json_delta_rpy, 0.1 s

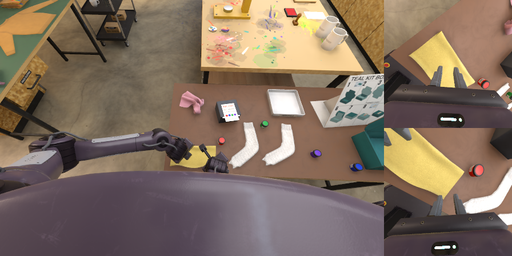R 318 -97 67, 35 -9 -93, 62 -72 30, 27. L 361 48 74, 28 -10 -96, 73 -62 28, 27. Base. Camera 116 4 826, 45 2 -89, 5 -100 0

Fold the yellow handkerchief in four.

{"right": {"position": {"x": -0.1, "y": -0.6, "z": 0.5}, "rotation": {"roll": 1.7, "pitch": 1.0, "yaw": -3.5}, "grip": 0.27}, "left": {"position": {"x": 5.1, "y": -5.2, "z": 0.6}, "rotation": {"roll": 0.9, "pitch": 1.6, "yaw": -3.1}, "grip": 0.27}}
